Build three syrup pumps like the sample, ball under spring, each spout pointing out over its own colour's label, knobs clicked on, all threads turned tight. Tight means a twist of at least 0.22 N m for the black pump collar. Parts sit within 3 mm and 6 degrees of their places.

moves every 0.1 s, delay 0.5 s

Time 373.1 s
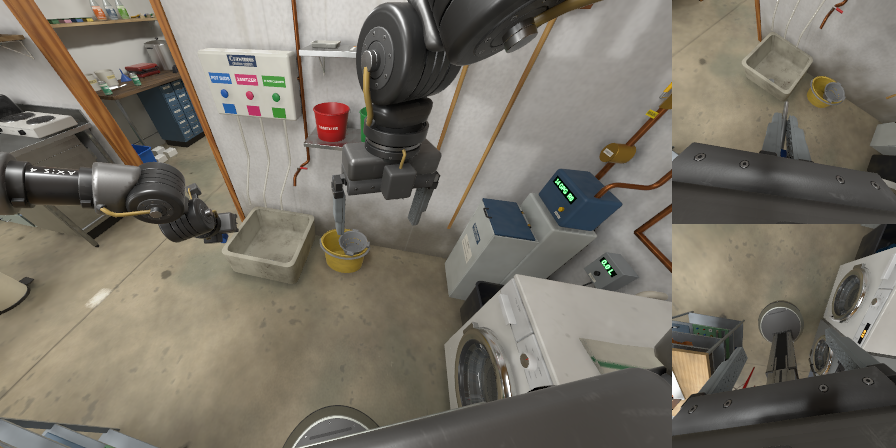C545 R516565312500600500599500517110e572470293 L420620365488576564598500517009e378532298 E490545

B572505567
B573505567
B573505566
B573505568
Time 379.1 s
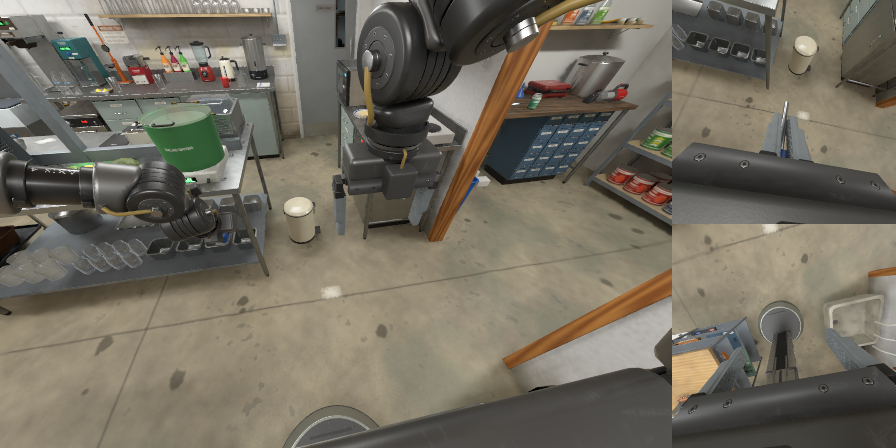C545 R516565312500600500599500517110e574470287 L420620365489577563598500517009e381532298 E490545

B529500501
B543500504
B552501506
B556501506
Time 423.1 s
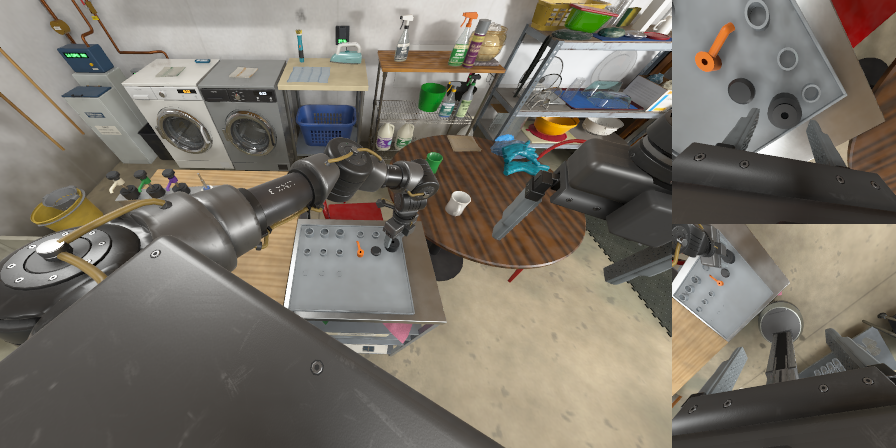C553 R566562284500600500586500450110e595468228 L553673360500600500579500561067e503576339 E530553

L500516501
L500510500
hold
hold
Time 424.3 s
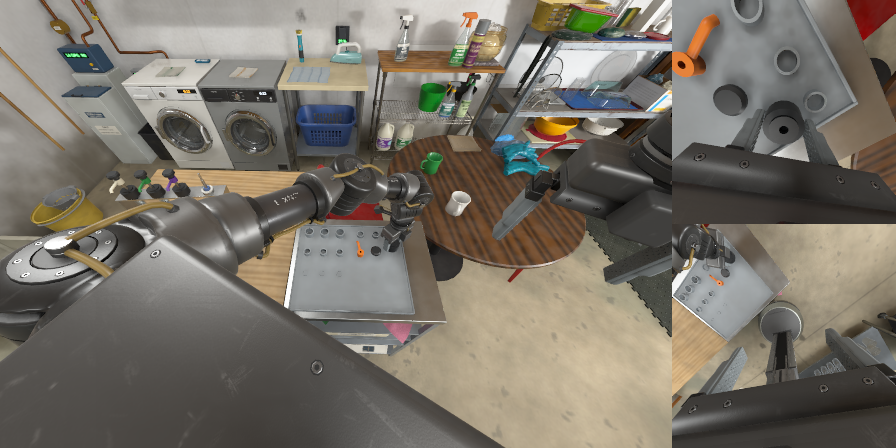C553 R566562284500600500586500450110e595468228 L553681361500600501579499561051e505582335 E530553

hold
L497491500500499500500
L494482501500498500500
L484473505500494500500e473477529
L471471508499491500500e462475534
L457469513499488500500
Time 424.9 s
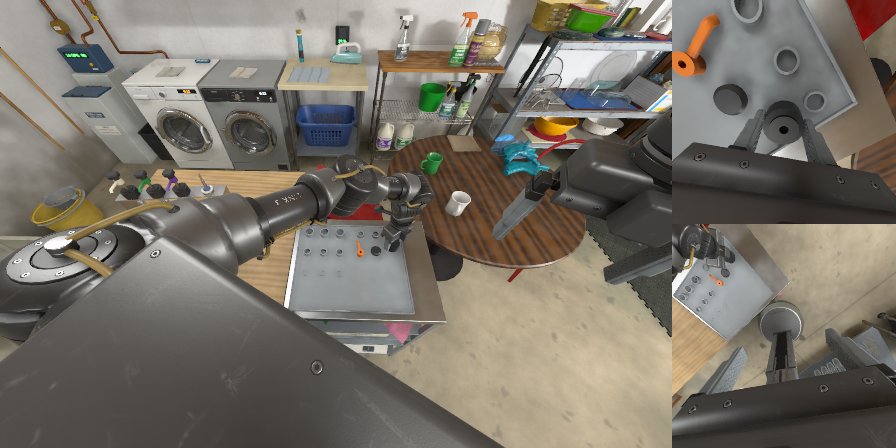C553 R566562284500600500586500450110e595468228 L553681361500600500579500561051e505582335 E530553

L446469515499485500500
L440471516500484500500
L438474517500484500500
L437477517499484500500
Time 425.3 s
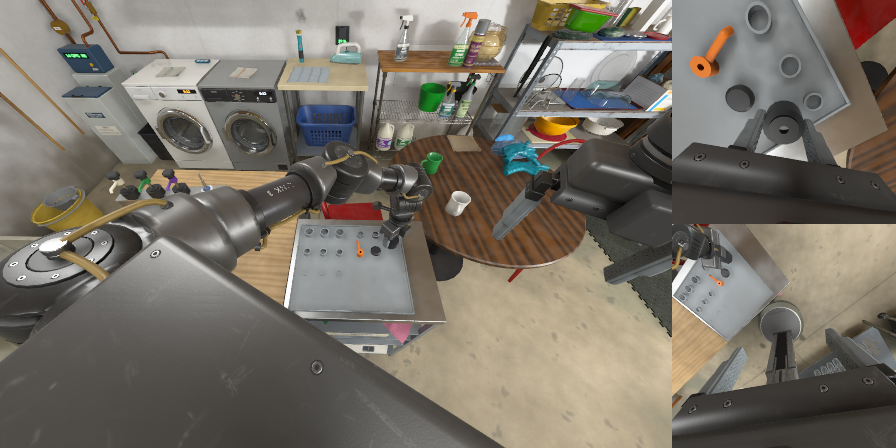C553 R566562284500600500586500450110e594468228 L548673362500600501576499565051e494573346 E530553

L436478518499484501500e440480512
L438479518499484501500e444475507
L437479517500484500500e442477503
L437479517500484500500
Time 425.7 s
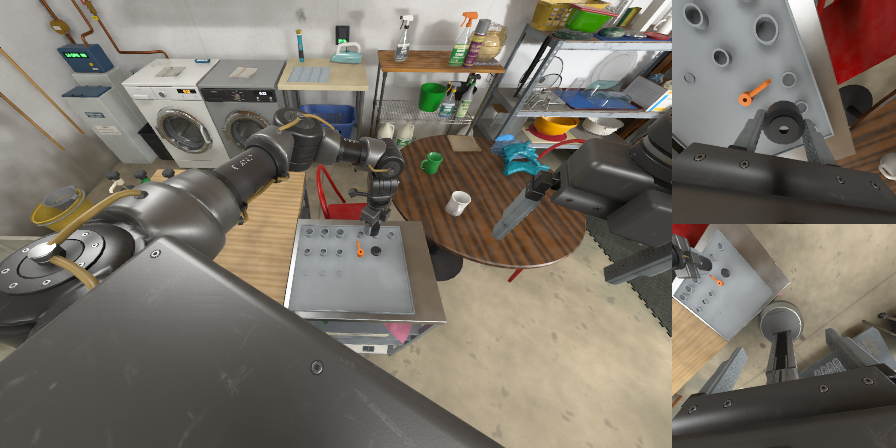C553 R566562284500600500586500450110e595468228 L526661368501600501560499580050e468566359 E530553

L437479517500484500500e445481495
Re500500501 L437480518499484500500e449479491
Re500501500 L437479518500484500500e451480488
L438479517500484501500e454481486
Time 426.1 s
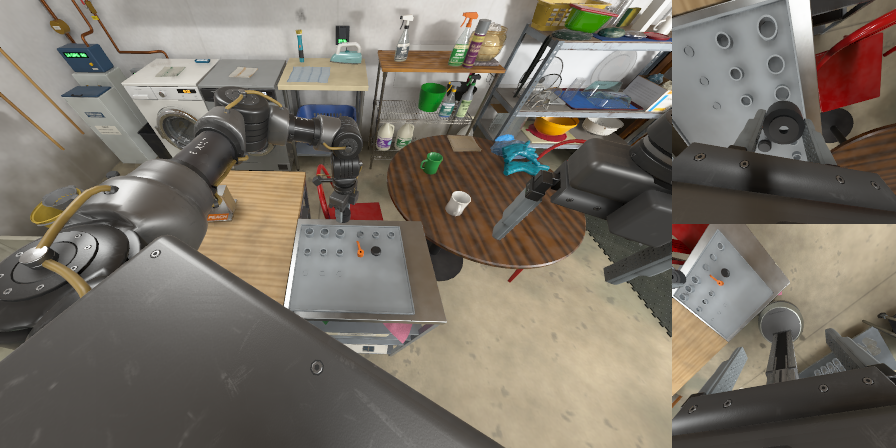C553 R566562284500600500586500450110e595467228 L499651376500600501540499592050e442557362 E530553

L438479517500485501500e458483484
L438479518500484500500e462487483
L438479518500484500500
L438479518500484500500e471491484
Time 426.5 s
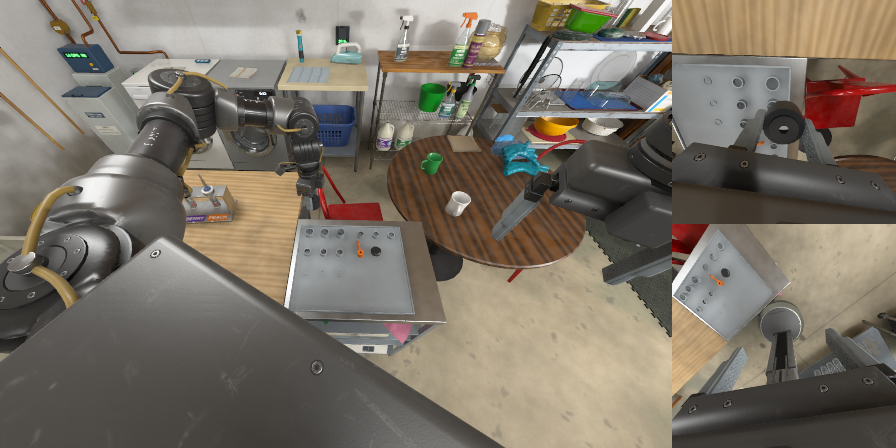C553 R566562284500600500586500450110e595468228 L473643384501600500517500598050e419550359 E530553

L437480518500484501500e474490484
L438480517500485501500e479492486
L438480517500485501500e486494490
L437481518500484501500
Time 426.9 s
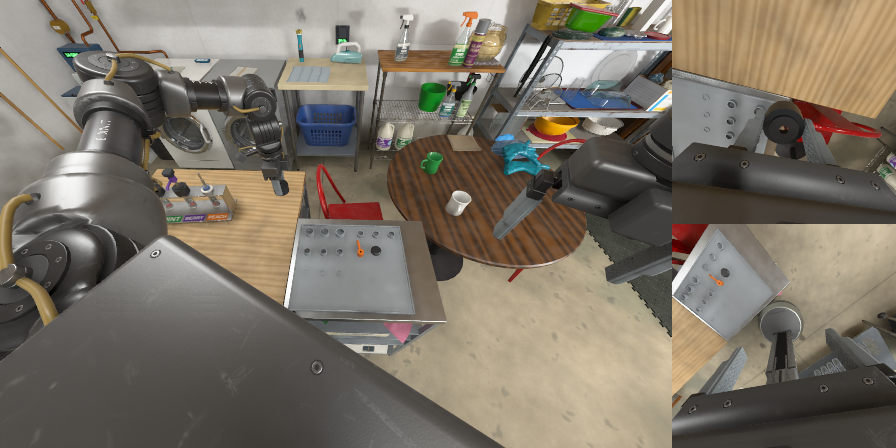C553 R566562284500600500586500450110e595467228 L446633391501600501494499600050e402543352 E530553

L437484518500484501500
L442489517500486501500
L447494516500487501500
L458501513500489501500
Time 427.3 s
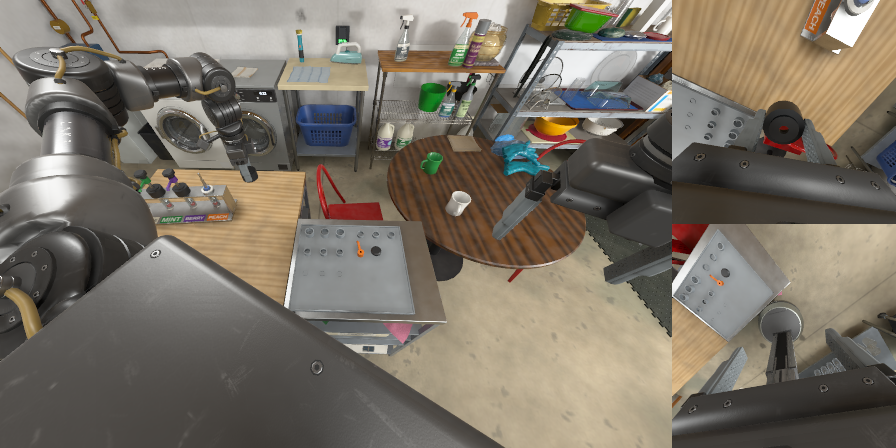C553 R566562284500600500586500450110e595468228 L420625398501600500472500596050e393540346 E530553

L470508510500492501500
L482514507501496501500
L492517504501498501500
L497513501
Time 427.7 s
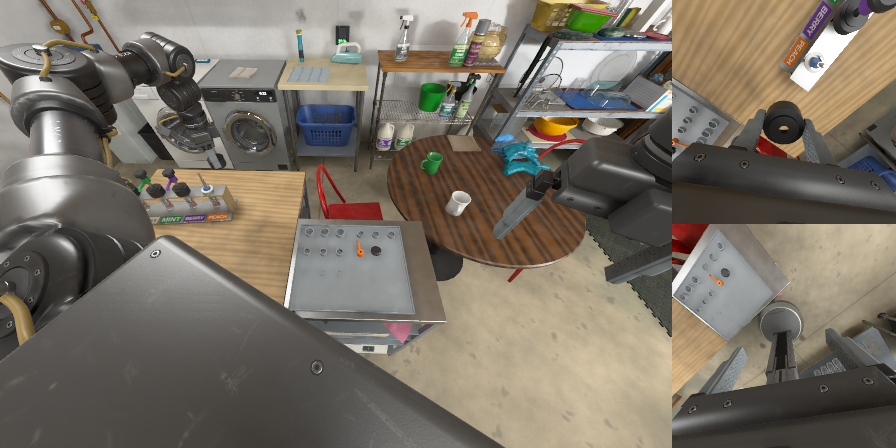C553 R566562284500600500586500450110e595468228 L394619406501600500451501587050e395540347 E530553

L499507500
L500503500
hold
hold
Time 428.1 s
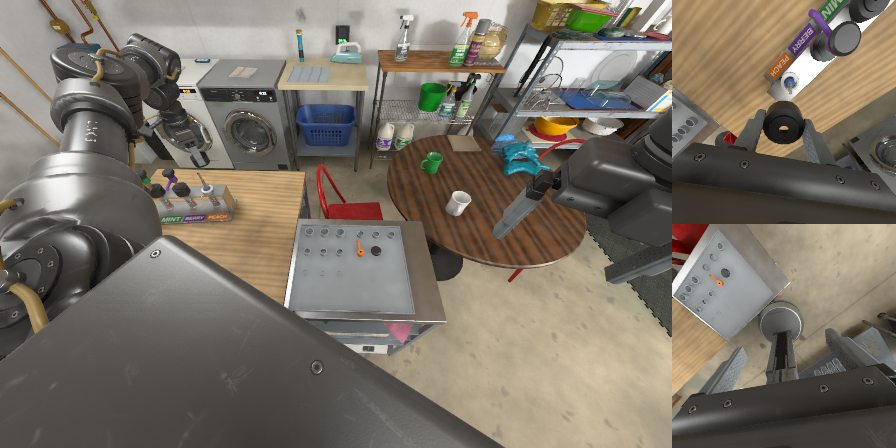C553 R566562284500600500586500450110e595468227 L383623409500600500443500582050e401545351 E530553

hold
hold
hold
hold
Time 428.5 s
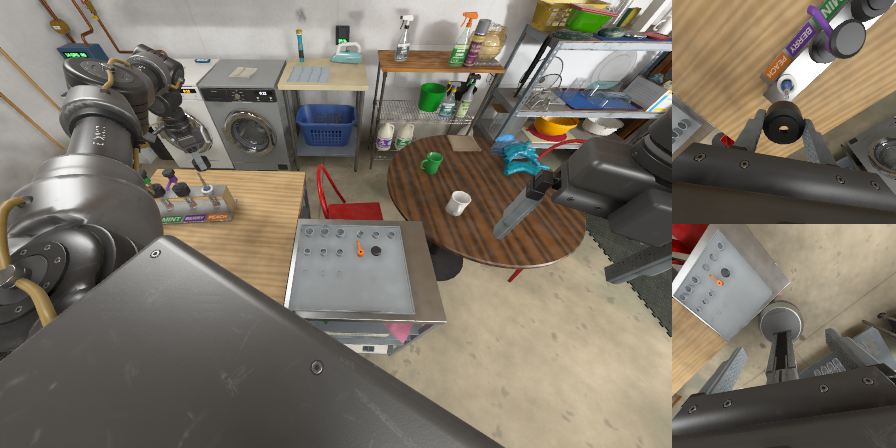C553 R566562284500600500586500450110e595468228 L382626409500600500442500582050e402547352 E530553

L499500498500493500500
L496501496500484500500
L492502493500471500500
L489504490499459500500
L490508491499451500500e491505496
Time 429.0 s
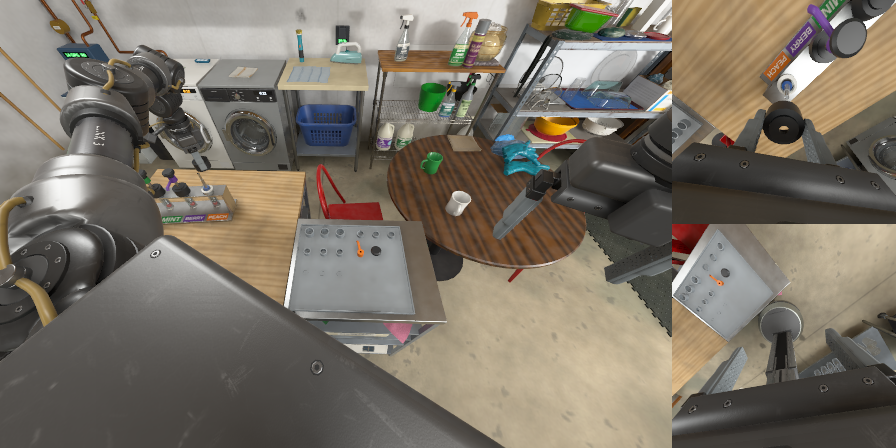C553 R566562284500600500586500450110e595468228 L382626410500600501442500582050e402547352 E530553

L493512494500449500500e491506495
L497515497500450500500e495507497
L499516499500453500500e500508499
L501514500500457500500e502508500
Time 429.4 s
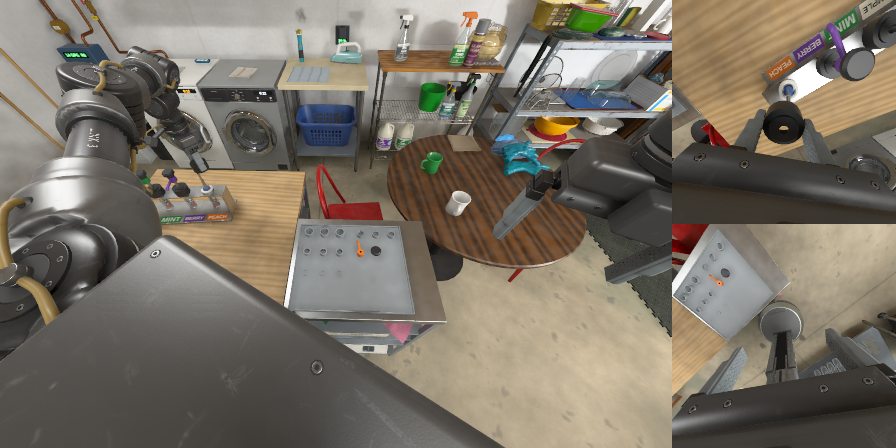C553 R566562284500600500586500450110e595468228 L379627407500600500415500553050e399548350 E530553

L501511500501459500500e499509500
L500512500500457500500e503509501
Re499500500 L499513499500454500500e506512503
L500510501500459500500e509511504
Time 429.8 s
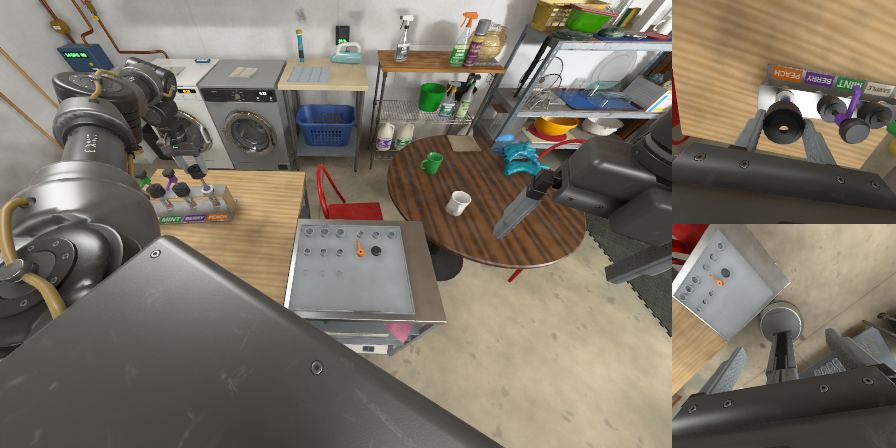C553 R566561284500600500586500450110e595467227 L377633405500600499401500484050e397551349 E530553

L499509500500466500500e508509503
L500510500500474500500e507510503
L501510500501480500500e505511502
L500509500501485500500e505510502
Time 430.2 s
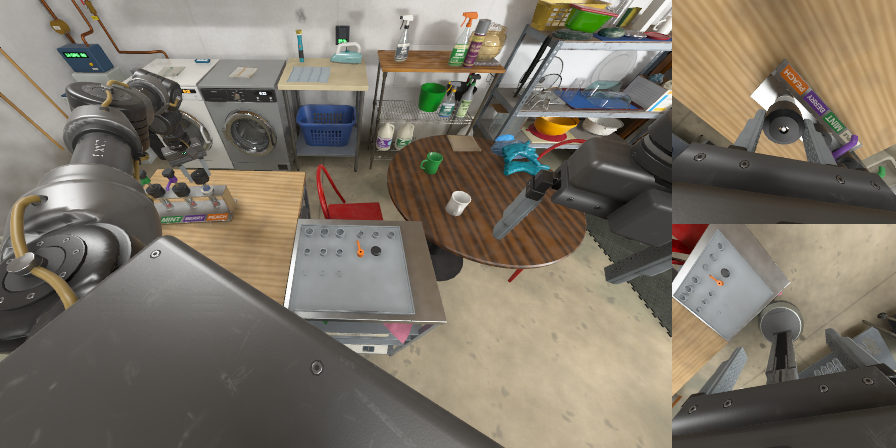C553 R566561284500600500586500450110e595467227 L378638406500600500430500429050e399555350 E530553

L499506499500489500500e507507503
L500503500500494500500e505504502
L501501500
hold
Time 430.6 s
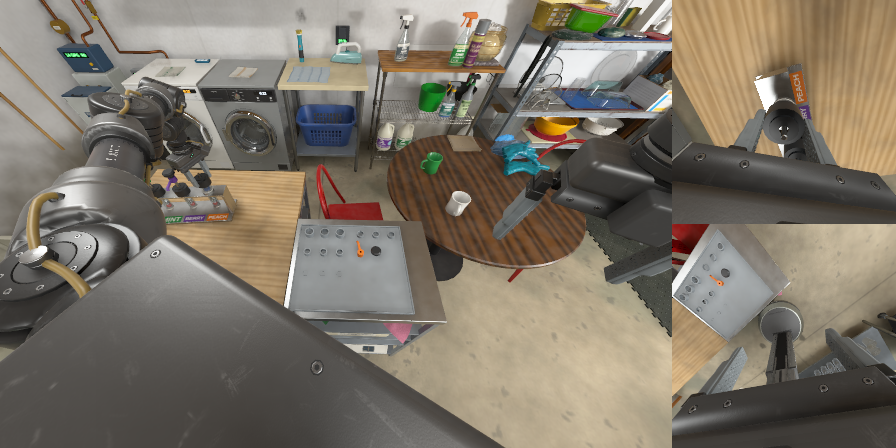C553 R566562284500600500586500450110e595468228 L378643406500600500464500407050e402560351 E530553

hold
L498502500
L497506500
L499507500
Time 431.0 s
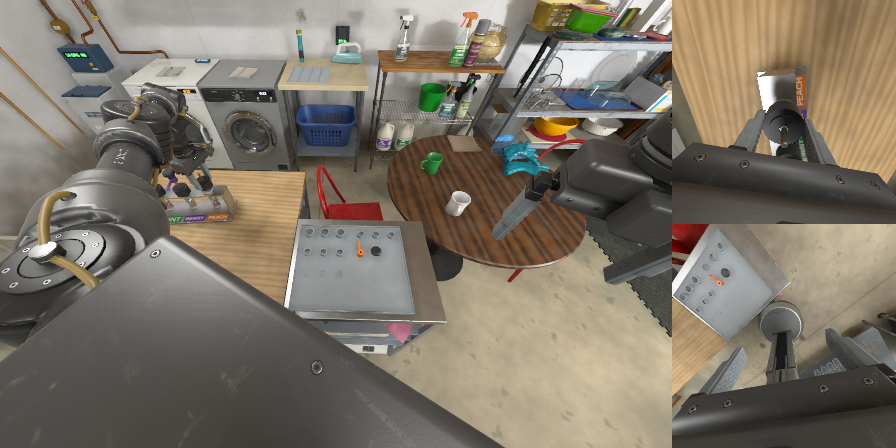C553 R566562284500600500586500450110e595468228 L377645406500600500474500403050e403562352 E530553

L500506500
L500505500
L500504500500501500500
L500504500500509500500
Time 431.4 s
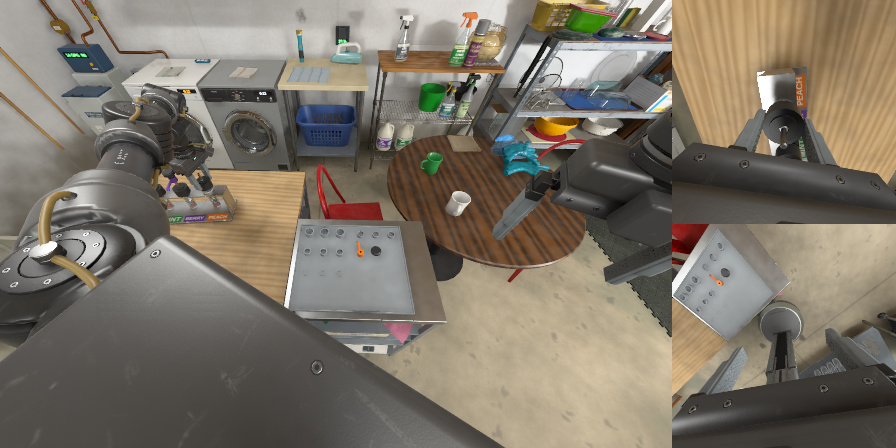C553 R566562284500600500586500450110e595468228 L377647406500600500474500403050e404563352 E530553

L500504500500521500500
L499502500500538500500
L500501500500552500500
L500500499500558500500
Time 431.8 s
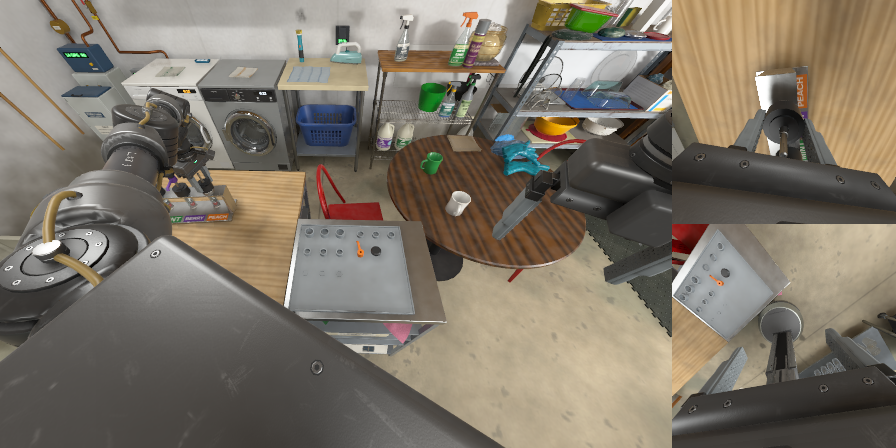C553 R566562284500600500586500450110e595468228 L377649406500600500474500404050e405565352 E530553

L500500499500559500500
L500499500500560500500
L500499500500560500500
L500499500500560500500e498497499
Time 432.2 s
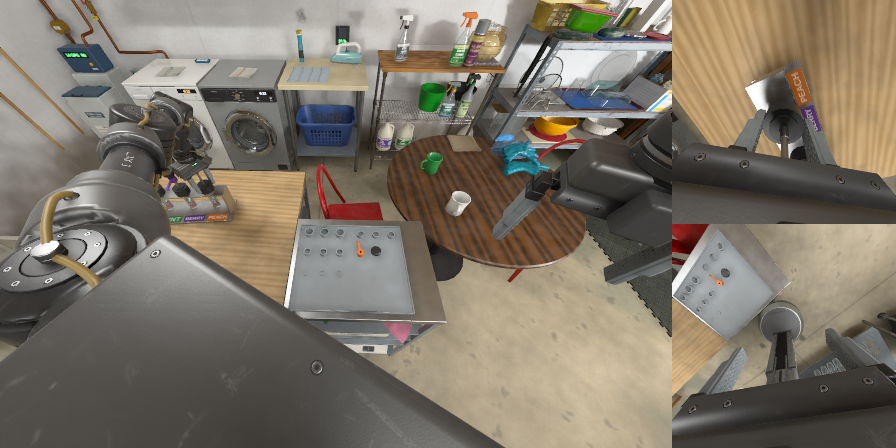C553 R566562284500600500586500450110e595468228 L377650406500600500430500428050e402563351 E530553

L500499500500560500500e501502500
L500499500500560500500
L500499500500561500500e501501501
L500499500500560499500
